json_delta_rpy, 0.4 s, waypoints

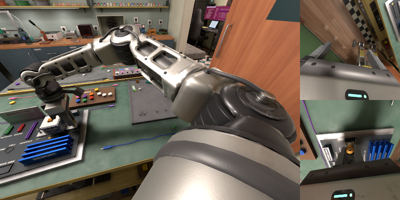R 536 -125 73, -1 0 -100, -88 47 1, 23. L 380 384 317, 0 0 -100, 0 -100 0, 110. Base. Head -55 40. Camera 89 -70 438, 44 -63 -64, -82 -57 0

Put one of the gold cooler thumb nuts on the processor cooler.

{"right": {"grip": 0.34}, "left": {"position": {"x": 0.2, "y": 0.1, "z": 0.1}}}
